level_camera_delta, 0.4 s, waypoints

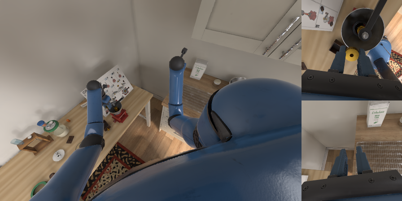R 192 479 628, 27 64 72, 94 0 -35, 23. L -333 673 423, 0 100 2, 96 0 -28, 30. Base. Camera 893, -1 82 58, 100 1 0

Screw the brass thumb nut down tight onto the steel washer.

R500500500 L526491513498505500470 B500500500
